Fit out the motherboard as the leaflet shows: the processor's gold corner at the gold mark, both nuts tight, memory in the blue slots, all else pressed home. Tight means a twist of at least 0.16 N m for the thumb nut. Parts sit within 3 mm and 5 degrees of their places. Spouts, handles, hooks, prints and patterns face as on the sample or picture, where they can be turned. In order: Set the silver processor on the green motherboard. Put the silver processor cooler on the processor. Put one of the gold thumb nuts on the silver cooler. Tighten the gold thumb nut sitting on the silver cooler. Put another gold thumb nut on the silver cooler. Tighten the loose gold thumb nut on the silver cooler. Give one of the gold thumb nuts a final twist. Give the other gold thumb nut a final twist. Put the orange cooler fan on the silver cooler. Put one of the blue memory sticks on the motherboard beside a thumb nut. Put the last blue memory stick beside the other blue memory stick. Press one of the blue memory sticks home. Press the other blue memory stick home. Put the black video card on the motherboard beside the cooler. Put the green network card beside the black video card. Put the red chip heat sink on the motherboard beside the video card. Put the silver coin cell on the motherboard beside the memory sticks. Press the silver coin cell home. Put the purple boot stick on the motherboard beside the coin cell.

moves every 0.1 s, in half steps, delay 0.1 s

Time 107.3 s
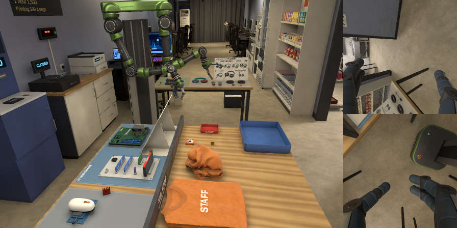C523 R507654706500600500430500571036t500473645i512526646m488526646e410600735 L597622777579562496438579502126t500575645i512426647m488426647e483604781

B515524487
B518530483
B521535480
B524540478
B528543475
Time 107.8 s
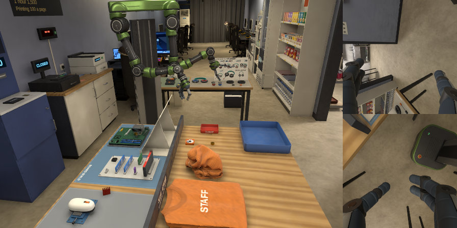C523 R522655698500600500434500575036t500473645i512526646m488526646e424600733 L615623764578562492438578506126t500575645i512426647m488426647e500604776

B530547472
B532551470
B534555469
B537557467
B539559466
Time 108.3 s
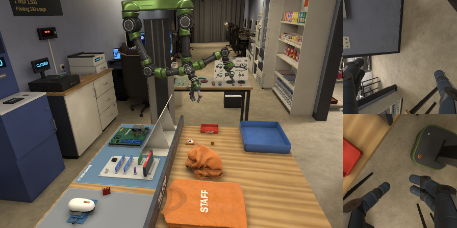C523 R543655682500600500442500582036t500473645i512526646m488526646e449600727 L643622737577562484439579513126t500575645i512426647m488426647e529604762

B539561465
B539562464
B540562464
B540562464
B540562464
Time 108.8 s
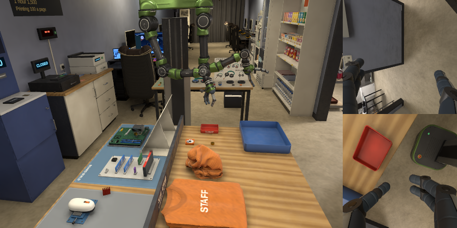C523 R567655658500600500453500589036t500473645i512526646m488526646e480600716 L674622700574562474441578521126t500575645i512426647m488426647e563604740

B539560465
B537558467
B535556468
B534554469
B532550471
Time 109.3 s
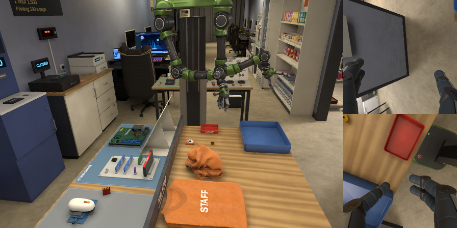C523 R587655633500600501465499594036t500473645i512526646m488526646e508600701 L698623662570562465444578528126t500575645i512426647m488426647e594604715

B529545474
B526541476
B523537479
B520532482
B516526485
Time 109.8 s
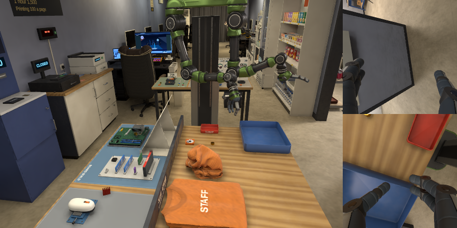C523 R599655614500600501474499596036t500473645i512526646m488526646e527600688 L713623632566562458447578533126t500575645i512426647m488426647e614604694

B512521488
B509515491
B505509495
hold
hold
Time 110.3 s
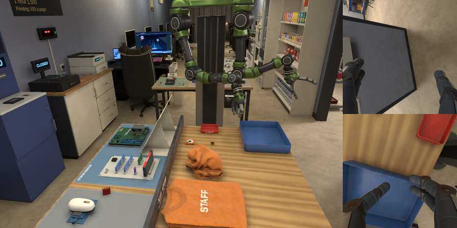C523 R604655607500600501477499597036t500473645i512526646m488526646e535600682 L717623621565562456448578535126t500575645i512426647m488426647e622604684

hold
hold
hold
R495492497500502500500
R485488494500504500500
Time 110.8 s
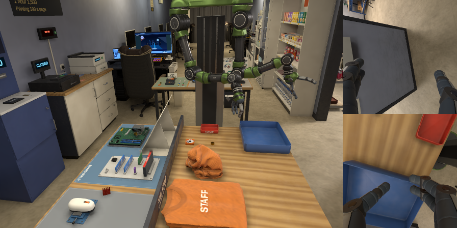C523 R603655607500600500477500597036t500473645i512526646m488526646e535600682 L717622621565562456448578534126t500575645i512426647m488426647e622604684

R460500482500512500500
R435520469500518500500
R410542455500526500500
R397554446498530499500
R392560443497532501500
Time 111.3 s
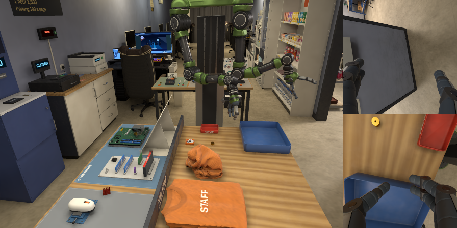C523 R593658601500600501488499599036t500473645i512526646m488526646e533600682 L717622621565562456448578534126t500575645i512426647m488426647e622604684

R392564443497532501500
R399574447499530502500
R410584455499526502500
R432592467500520500500
R454594479
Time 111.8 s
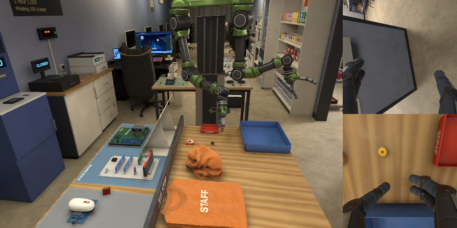C523 R573673590500600501508499600036t500473645i512526646m488526646e529600679 L717622621565562456448578534126t500575645i512426647m488426647e622604684

R475578488498506499500
R489558496
R496532500
L498498504
R498504504
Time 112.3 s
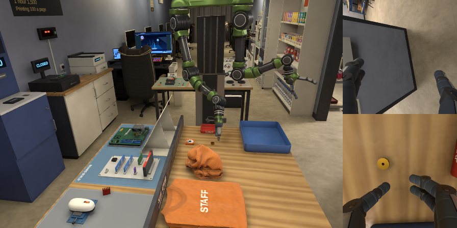C523 R569686587500600500512500599036t500473645i512526646m488526646e530599675 L717622621565562456448578535126t500575645i512426647m488426647e622604684

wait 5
R498500504
hold
hold
R487494495
R474488486
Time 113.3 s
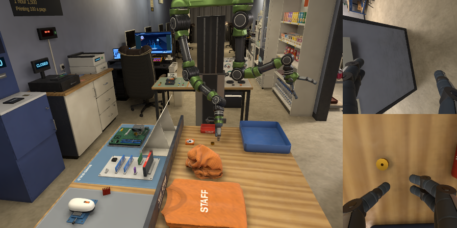C523 R569687588500600500512500599036t500473645i512526646m488526646e530599675 L717622621565562456448578534126t500575645i512426647m488426647e622604684

R453482469
R441482458
R446494461
R463510475
R482516490
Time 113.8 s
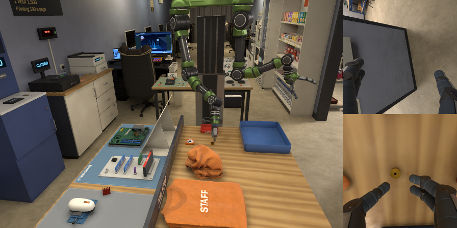C523 R561684582500600500512500599036t500473645i512526646m488526646e528599673 L717622621565562456448578534126t500575645i512426647m488426647e622604684

hold
hold
hold
hold
R496506503
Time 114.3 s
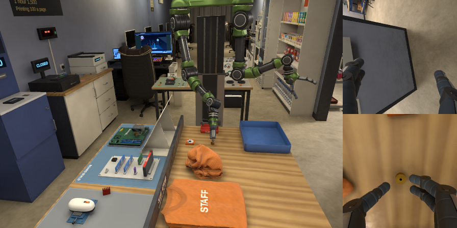C523 R559686580500600500512500599036t500473645i512526646m488526646e528598671 L717622621565562456448578534126t500575645i512426647m488426647e622604684

R496514503500502500500
R496524503
R496530503
R498530504
R498526504
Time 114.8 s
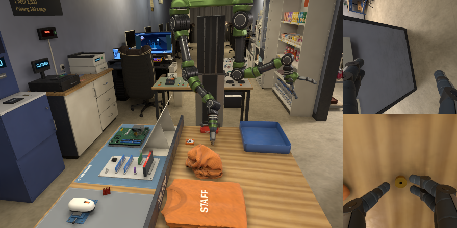C523 R558691580500600500513500599036t500473645i512526646m488526646e528597669 L717622621565562456448578535126t500575645i512426647m488426647e622604684

hold
hold
hold
Rt500504500i500496500m500496500
Rt500511500i500488500m500489500
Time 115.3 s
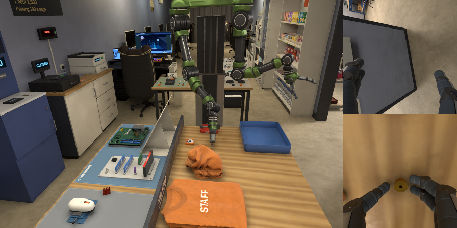C523 R558693580500600500513500599036t500473645i512526646m488526646e529596668 L717622621565562456448578534126t500575645i512426647m488426647e622604684

Rt500509500i500492500m500492500
Rt500511496i500491497m500491497
Rt500525488i500480492m500480492
Rt500530483i500475488m500475489
Rt500532481i500472486m500473487
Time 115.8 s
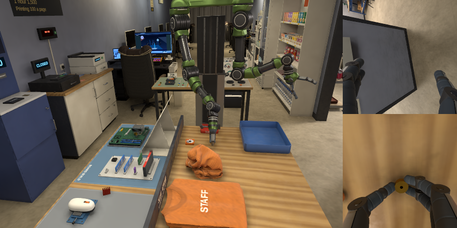C523 R558693581500600500513500599014t500485643i512516646m488516645e529596668 L717622621565562456448578535126t500575645i512426647m488426647e622604684

Rt500532481i500472486m500471486
Rt500531481i500472486m500470485
Rt500532480i500471485m500469484
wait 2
R499486502t500533479i500470484m500468483
R499468502
R499436502
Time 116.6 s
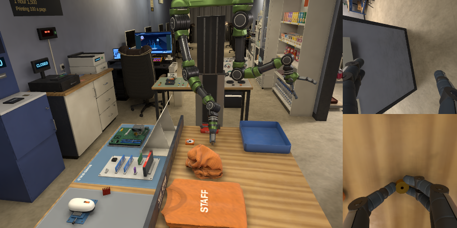C523 R558692581500600500513500599013t500486643i512515645m488517646e529597668 L717622621565562456448578535126t500575645i512426647m488426647e622604684

R499404502
R499378502
R499362502
R498354504
R498352504
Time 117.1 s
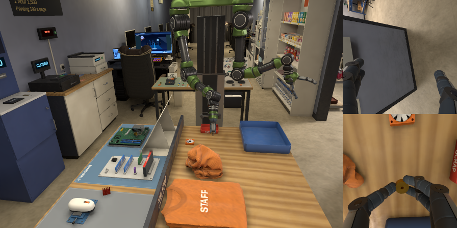C523 R558672580500600500513500599012t500486643i512515645m488517645e526600675 L717622621565562456448578534126t500575645i512426647m488426647e622604684

R498352504t500532480i500471485
R499352502
R499352502
R499352502
R498350504
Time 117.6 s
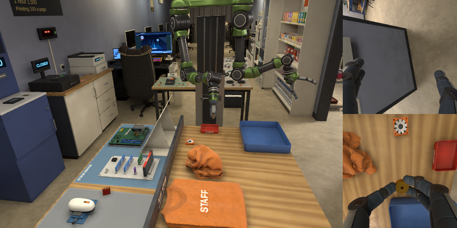C523 R558642580500600500513500599013t500486643i512514645m488516645e525600676 L717622621565562456448578534126t500575645i512426647m488426647e622604684

R494352506
R482356513500504500500
R463364521502510501500
R435386535502518501500
R409412548502526501500
